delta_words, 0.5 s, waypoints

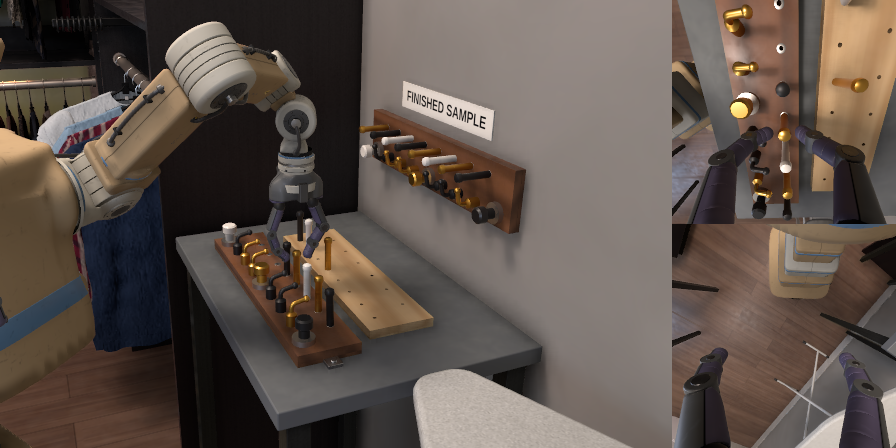R -361 318 514, 0 100 0, 59 0 81, 126, tips 0 -74 146, 0 74 147. L -63 478 1090, -1 100 0, 92 1 40, 24, tips 0 21 146, 0 -20 147. Base. Camera 1423, 0 36 93, 100 -1 0

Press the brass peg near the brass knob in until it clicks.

R right 0 L up 22 close 1t500500500i500500500 B500500500
